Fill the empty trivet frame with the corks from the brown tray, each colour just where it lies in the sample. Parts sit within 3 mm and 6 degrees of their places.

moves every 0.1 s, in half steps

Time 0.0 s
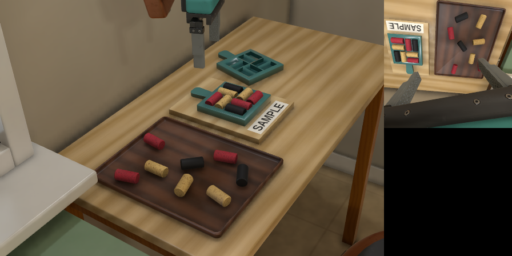C535 R504620485500600500473500404110

R502498499500500500460
R507506494500500500460
R512518484500498500460
R521538471500496500479
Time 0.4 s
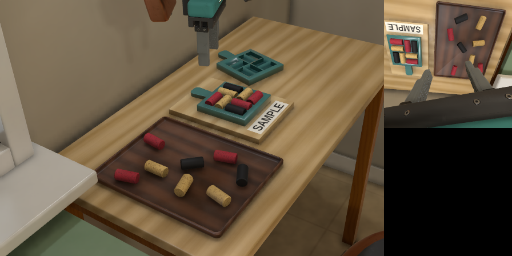C535 R505622484500600500474500404062

R528558459500494500500
R535578451500492500500
R539592444500492502500
R542602443500492502500
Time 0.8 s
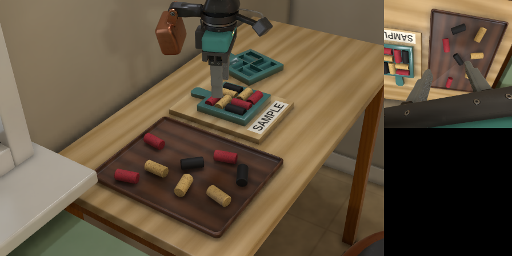C535 R511637475500600500478500402062

R542606441500492500500
R539610444498492500500
R536612448498492500500
R533606457498492500500
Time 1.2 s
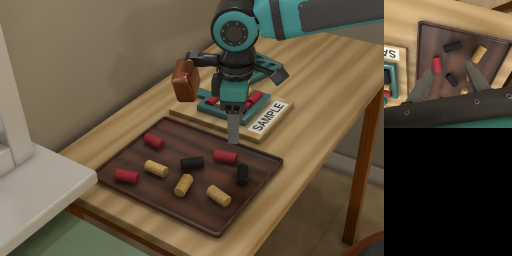C535 R517657465500600500483500401062

R527594467500494500500
R519574477500494502500
R510554486
R505534493
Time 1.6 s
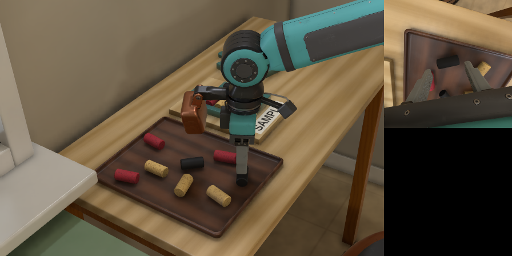C535 R520671461500600500486500401062

R502516498500498500500
hold
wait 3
R502496500
R504494499
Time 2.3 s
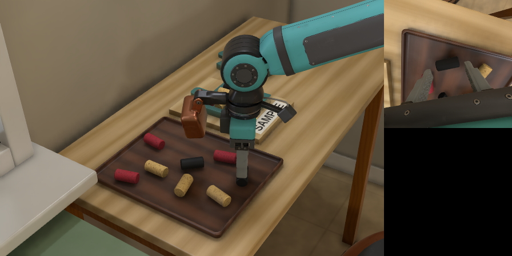C535 R520672461500600500487500401062

hold
hold
hold
R500516502
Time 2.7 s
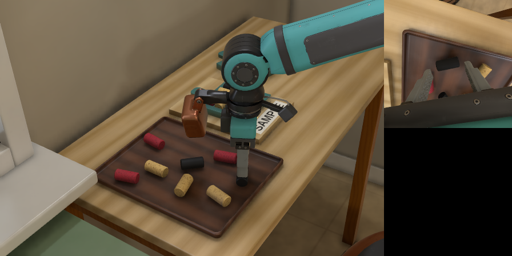C535 R520672461500600500487500401062

R500532502
R500536502
R500528500
hold
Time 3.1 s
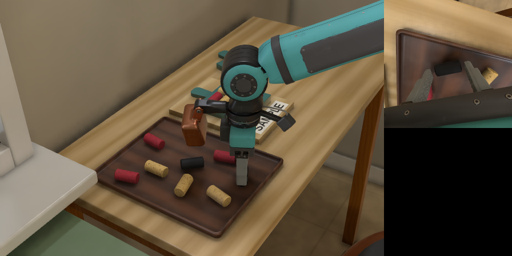C535 R520678461500600500487500401062

R502506500
hold
R502498500500500500482
hold
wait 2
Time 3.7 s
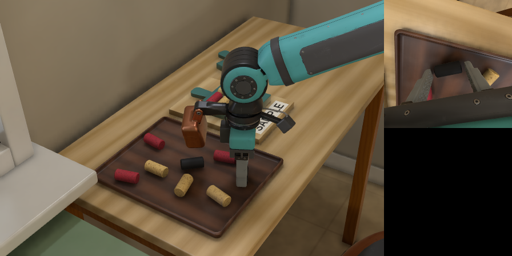C535 R520678461500600500487500401062

hold
hold
hold
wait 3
R502478504
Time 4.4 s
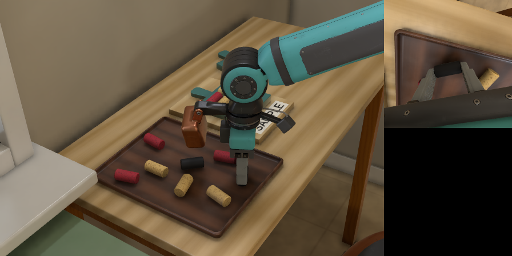C535 R520678461500600500487500401048

R504456512
R507438539500496500500
R511436571500490500500
R515444609500484500500
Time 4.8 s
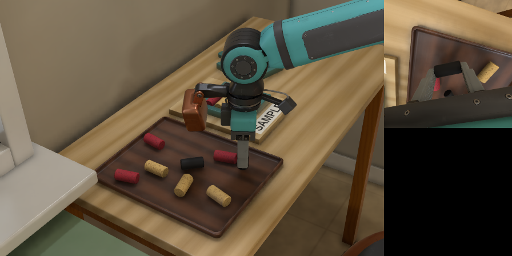C535 R521669468500600500490500401048

R520456633500480500500
R523470649502476500500
R525478655502474500500
R525486658502474500500
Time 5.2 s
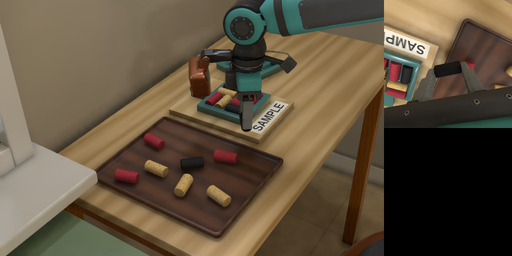C535 R524663493499600499504499400048

R524490659502474500500
R524492658502474498500
R526494658504474498500
R526498656504474499500
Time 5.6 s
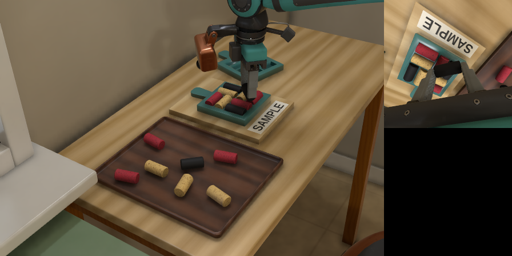C535 R528662521500600499520499402048

R525500656502474498500
R524502656502474499500
R523504659502474499500
R523508657502474501500
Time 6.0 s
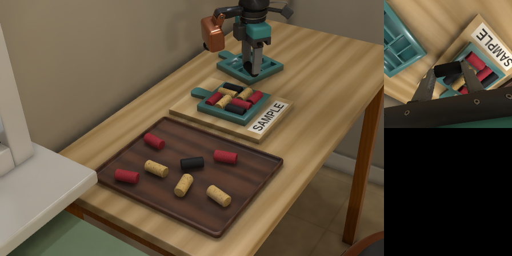C535 R532662549500600499536499407048

R524510657502474501500
R525514656503474499500
R523516653503474499500
R520518637503476499500
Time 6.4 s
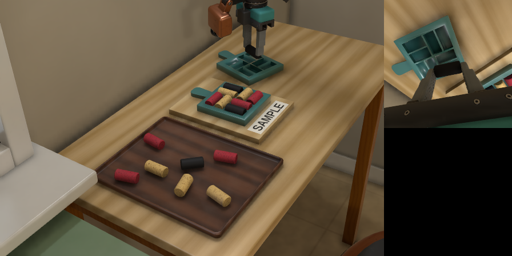C535 R537664577499600499550500414048

R517520614503476499500
R513522581503480499500
R508524552501486498500
R504516525501492498500
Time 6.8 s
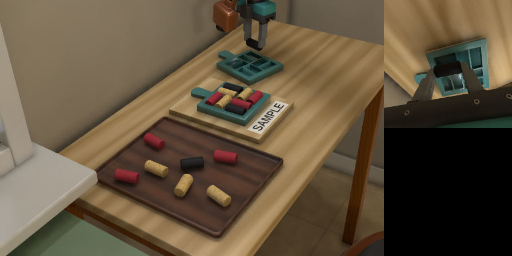C535 R539669594500600500561500421048

hold
R502498501
hold
hold
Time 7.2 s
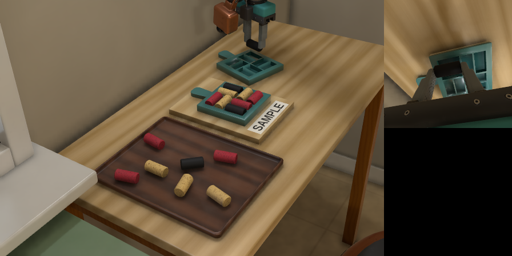C535 R539670596500600500562500422048

R501512496
R498528493
R498536493
R499532494
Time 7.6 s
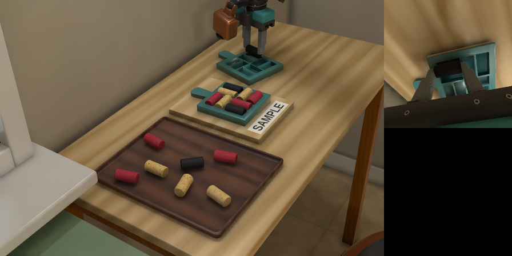C535 R539675595501600500562500422048

R502524497
R501514498499498502510
R501506498499498502507
hold
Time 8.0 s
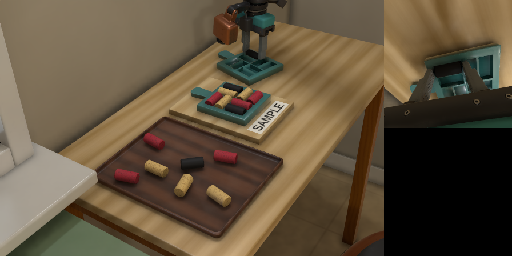C535 R539678595500600499563500422055

hold
R501498498
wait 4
R501496496
hold
hold
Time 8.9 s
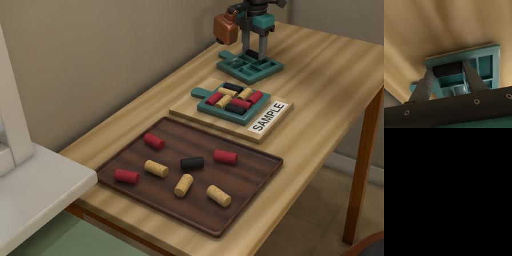C535 R539678595500600499563500422055

hold
R501478496
R500458487502500501507
R494440462
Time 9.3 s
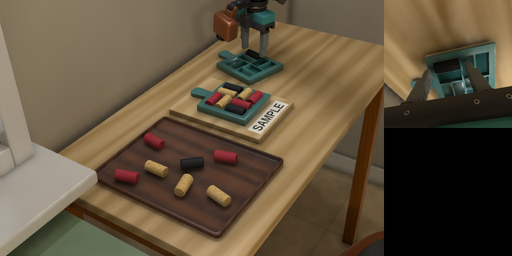C535 R539674594500600500563500422062

R487436433
R479444398
R475456375
R472468359
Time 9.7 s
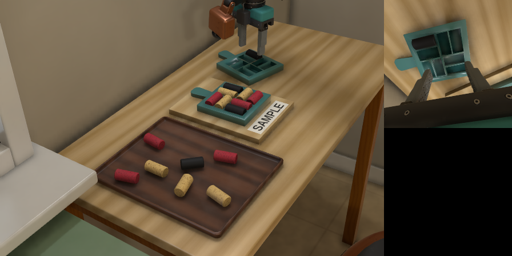C535 R535665576500600501563501422062

R472476357500498500500
R470482355
R471488355
R470490354
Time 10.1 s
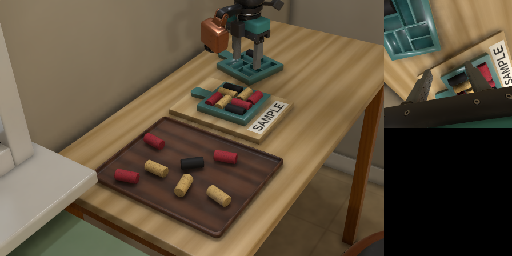C535 R529662550500600501563501423062

R471494352497498500500
R471494352
R470496354
R471498354
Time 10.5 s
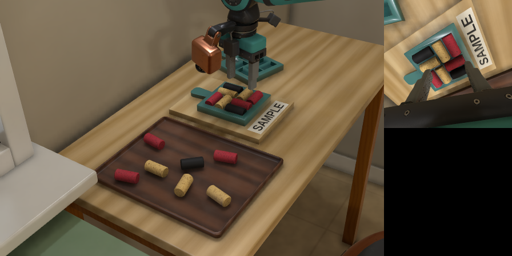C535 R524661524500600501564500423062

R470502355
R471502353499498502500
R470504352
R470504352
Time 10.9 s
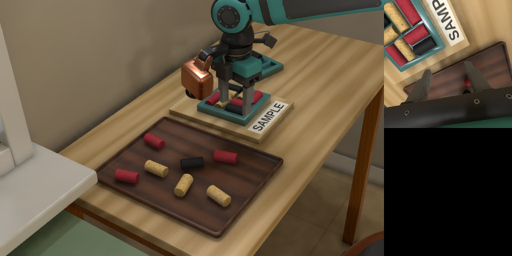C535 R518662498500600501565501424062

R470508353
R470510356497498500500
R470512356
R470516356
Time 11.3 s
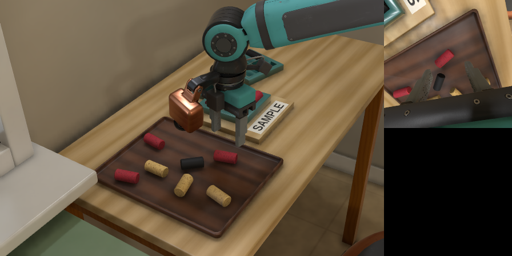C535 R513664472500600501565500424062

R470518358
R474522371
R478524394
R486526424499498502500
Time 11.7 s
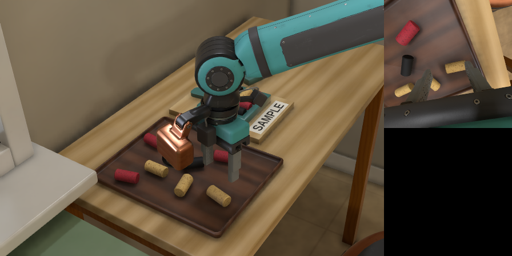C535 R508668450500600501565501424062

R491526452
R495518475
hold
hold
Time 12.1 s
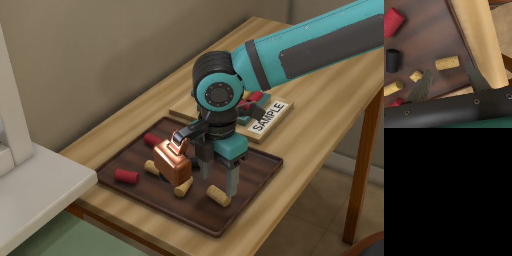C535 R507672445500600501566501425062

hold
R502498501
hold
R502498501
R502500504
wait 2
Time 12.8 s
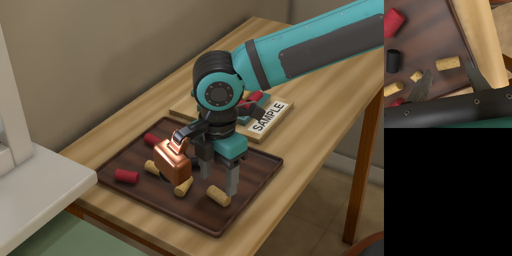C535 R507672446500600500566500425062

hold
R503512500
R503528500
R503532500
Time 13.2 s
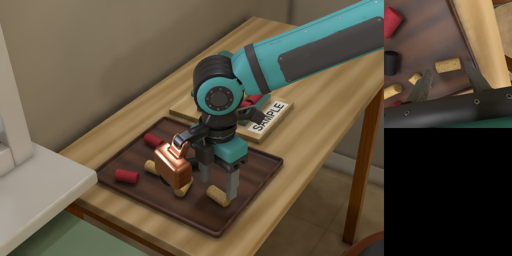C535 R507675446500600500566500425062

R503526500
R503512500
hold
hold
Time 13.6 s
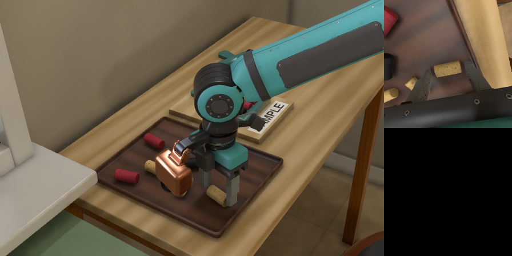C535 R507678446500600500566501425062

R502498501500500500482
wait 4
R503498500500500500495
hold
hold
hold
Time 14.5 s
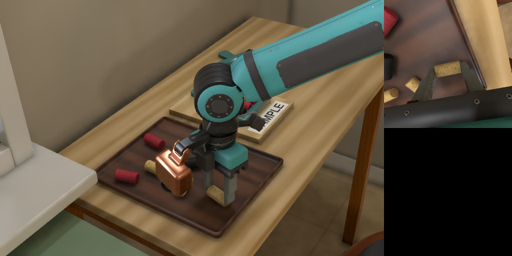C535 R507678446500600500566500425048

R503478503
R505458510
R511440536500508500500
R517438566500518500500
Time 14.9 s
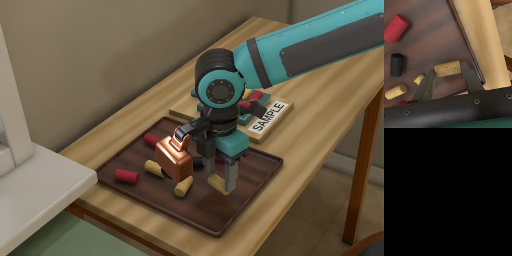C535 R508671450500600500564500423048

R526446602500530500500
R532456626500538500500
R537468640500544500500
R539478645501546498500
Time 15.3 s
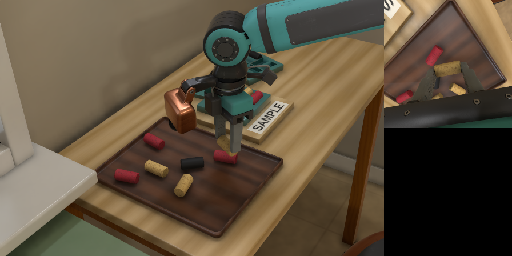C535 R514663472500600499544499410048

R540486646503548499500
R540488647503548499500
R541492648503548499500
R538494649502548499500
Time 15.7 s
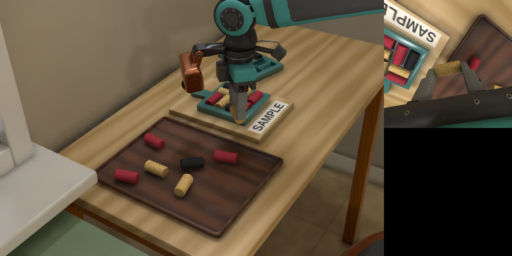C535 R521661498500600499515499401048

R539496648504548499500
R540498647504548498500
R541500648502548500500
R540502649502548500500
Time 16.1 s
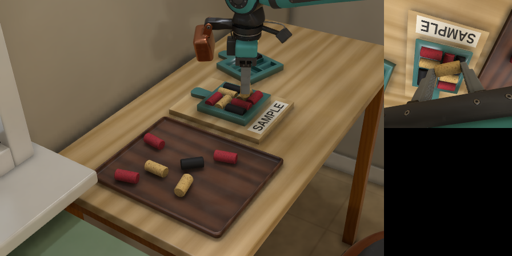C535 R527661525499600499485499401048

R539504649502548498500
R539504647504546497500
R538508647501546498500
R538510646502548499500
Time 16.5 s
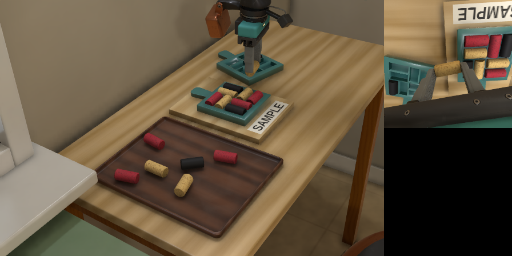C535 R534662551500600499457499410048

R539514646502548499500
R539516642504548498500
R535518627502546499500
R530520607502542499500
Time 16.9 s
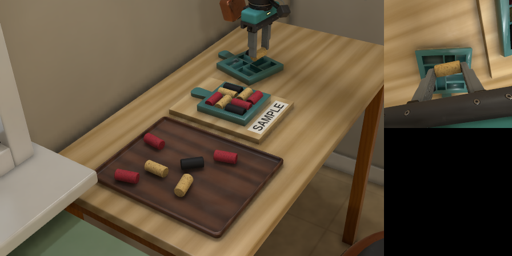C535 R540666576500600499432499426048

R521522577503534500500
R514522551503526500500
R507514525503516500500
hold
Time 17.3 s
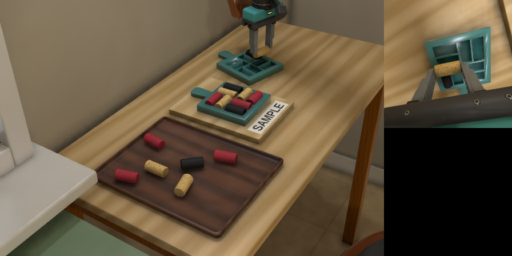C535 R543669585500600500422500438048

hold
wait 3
R500498497
R499496494
hold
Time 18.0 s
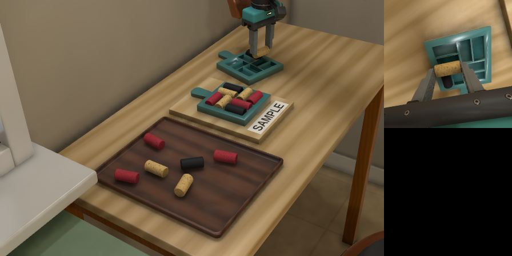C535 R543669585500600500422500438048

hold
R501498498
hold
hold
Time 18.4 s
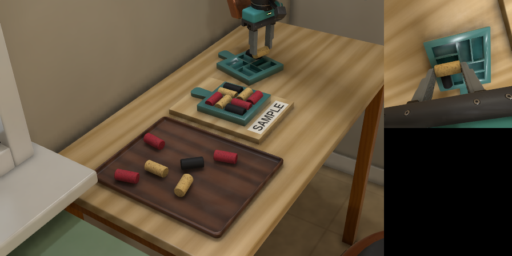C535 R542669585500600500422500438048

R501512498
R503528500
R503536500
R503532500
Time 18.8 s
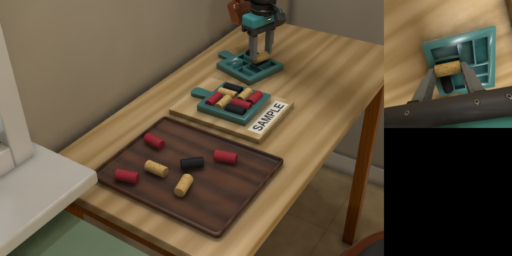C535 R543674585500600500422500438048

R502522497
R501514498500502500510
R500506497500502500507
hold
